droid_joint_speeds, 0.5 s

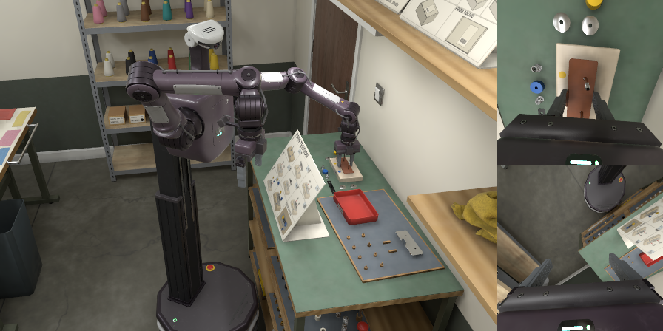R joints -1 146 17 104 -84 57 117, 396 -347 497, 0 0 -100, 0 100 0, 110. L joints 80 53 -111 52 -63 13 34, 523 503 46, 0 0 -100, 86 50 0, 47. Torso joints 843. Base. Camera 830 -1355 1238, -33 77 -55, 92 39 -1

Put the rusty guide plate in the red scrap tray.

[0.00, 0.00, 0.00, 0.00, 0.00, 0.00, 0.00, 0.00, 0.13, 0.08, 0.03, 0.12, -0.13, -0.05, -0.01, 0.65, 0.000, 0.000, 0.000, 0.000]
